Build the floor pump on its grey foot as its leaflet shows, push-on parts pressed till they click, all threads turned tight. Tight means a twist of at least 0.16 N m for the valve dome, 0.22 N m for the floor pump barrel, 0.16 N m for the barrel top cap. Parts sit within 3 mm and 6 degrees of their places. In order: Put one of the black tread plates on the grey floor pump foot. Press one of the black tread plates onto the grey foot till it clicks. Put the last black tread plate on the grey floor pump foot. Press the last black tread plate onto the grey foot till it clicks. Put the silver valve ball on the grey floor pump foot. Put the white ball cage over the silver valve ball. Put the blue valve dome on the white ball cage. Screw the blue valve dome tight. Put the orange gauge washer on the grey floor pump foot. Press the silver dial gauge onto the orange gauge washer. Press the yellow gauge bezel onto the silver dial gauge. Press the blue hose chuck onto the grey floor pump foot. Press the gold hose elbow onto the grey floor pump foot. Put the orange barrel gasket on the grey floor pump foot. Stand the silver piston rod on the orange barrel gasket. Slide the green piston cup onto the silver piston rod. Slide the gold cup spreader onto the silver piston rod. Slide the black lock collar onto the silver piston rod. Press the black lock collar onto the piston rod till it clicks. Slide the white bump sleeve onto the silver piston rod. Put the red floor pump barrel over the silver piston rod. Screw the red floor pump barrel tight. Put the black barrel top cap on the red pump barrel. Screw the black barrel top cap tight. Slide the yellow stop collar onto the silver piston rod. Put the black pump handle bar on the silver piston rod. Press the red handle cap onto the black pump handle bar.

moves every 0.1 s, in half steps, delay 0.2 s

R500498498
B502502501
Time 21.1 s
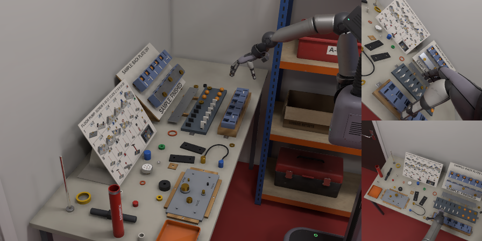C532 R571707675500600500405500533080t513490603i518589604m503590605r489590602e656635639

B507508505
B513517510
B520526514
B526533519
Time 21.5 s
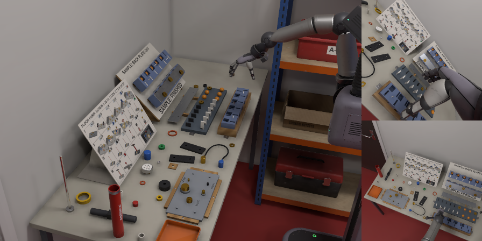C532 R568706673499600499405500532080t513490603i518589604m503590605r489590602e654635638

B531539523
B535544525
B538548527
B539551529
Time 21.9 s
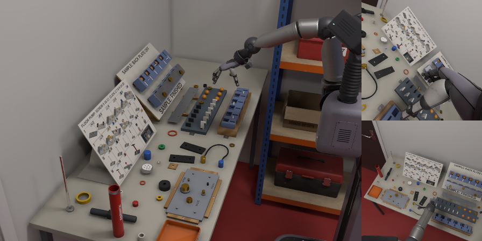C532 R546706654500600500403500526080t513490603i518589604m503590605r489590602e636635627

B540552530
B540552530
B539550529
B536547527
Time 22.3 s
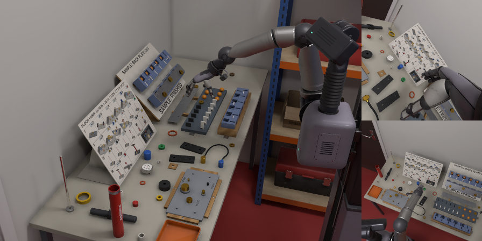C532 R521706630500600500402500518080t513490603i518589604m503590605r489590602e610635607

B533543525
B529537522
B524530517
B518522513
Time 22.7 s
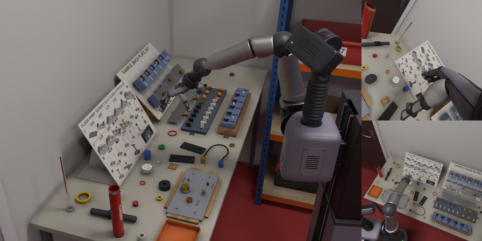C532 R493707599500600500400500509080t513490603i518589604m503590605r489590602e587635587

B512514508
B505506504
hold
hold
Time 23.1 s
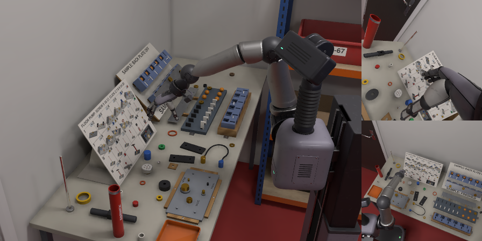C532 R484706586500600500400500505080t513490603i518589604m503590605r489590602e576635576

hold
hold
hold
hold
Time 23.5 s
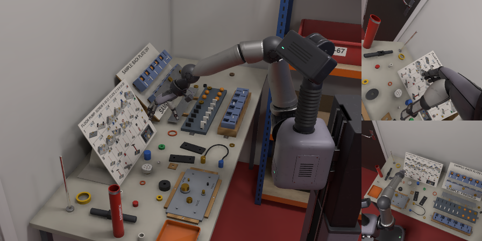C532 R484706587500600500400500505080t513490603i518589604m503590605r489590602e575635576

hold
R507518510500492500500t500507501i500493501m500492500r500493500
R515538523500482500500t500512501i500488501m500488500r500488500
R526566539500470500500t500512501i500487501m500488500r500488500
R533586552500462500500t500504501i500499500m500499500r500494500
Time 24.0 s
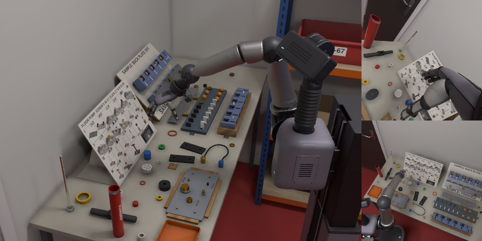C532 R484706587500600500400500505080t513490603i518589604m503589605r489590602e575635577

R537598560500456500500t501518500i500491500m500495500r500495500
R538604564500454500500t500502500i500500499m500499500
R540608564500452500500t501517499i500491500m500493500
R540610564500452500500t499495499i500501500m500497500
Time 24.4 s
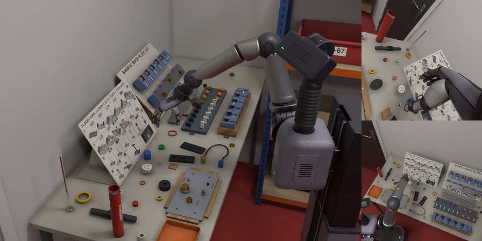C532 R489719595500600500401500486060t513504605i518576606m503579605r490576602e575638594

R542610564500450500500t500508499i500494500m500496500
R542610566500452500500t499492500i500503500m500501500
R542608566500452500500t500494500m500501500
R542608568500452500500
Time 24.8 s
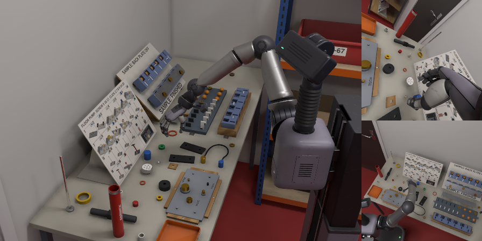C532 R494734604500600500407500464048t513511605i518571606m503573605r490574602e576651617

R544600573502450500500
R548590579502450500500
R553572587500452500500
R559556595500452500500
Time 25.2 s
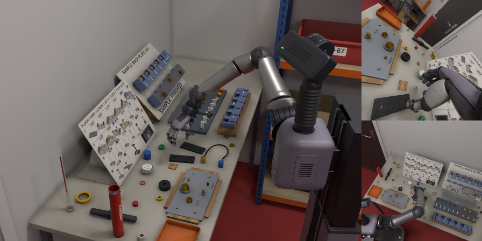C532 R501751615500600499420500440055t513506605i518574606m503574605r490574602e579668633

R559542595500454500500
R555536589500458500500
R540540564502470500500
R524546537
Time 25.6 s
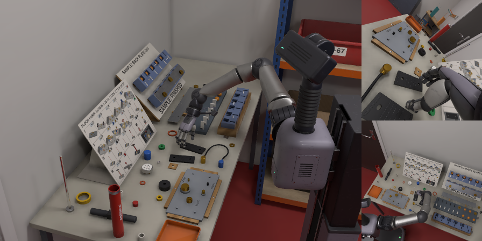C532 R510764631500600500442500419055t513506605i518574606m503574605r490574602e584683640

R511538515
R504524504
R502510500500500500500
hold
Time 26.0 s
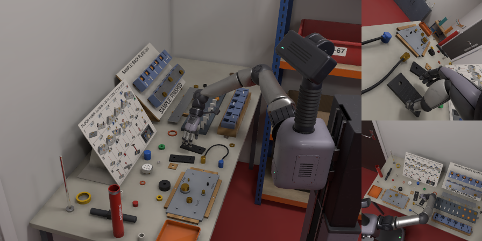C532 R515770639500600500452500412055t513506605i518574606m503574605r490574602e584690641

hold
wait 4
R500496496
hold
hold
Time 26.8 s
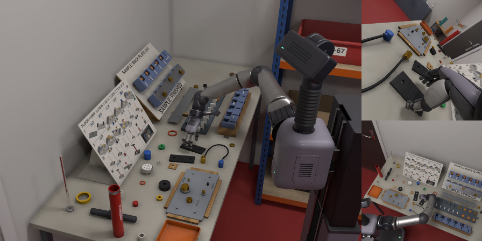C532 R515772640500600500453500412055t513506605i518574606m503574605r490574602e584691642

hold
hold
R498512500
R496526502
R498536504
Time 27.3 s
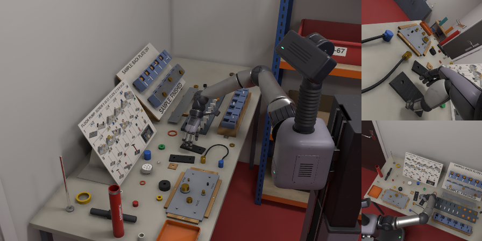C532 R515772640500600500453500412055t513506605i518574606m503574605r490574602e584691642

R498536502
R500526500
hold
R500506498
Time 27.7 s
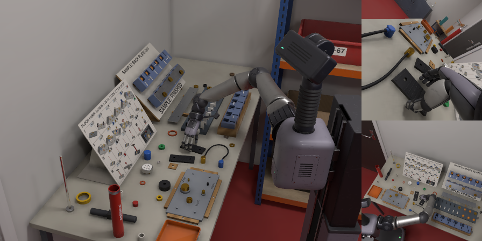C532 R515776640500600500453500412055t513506605i518574606m503574605r490574602e582693642

hold
hold
Rt500503499i500497499m500496500r500496500
Rt500504500m500495500r500495500
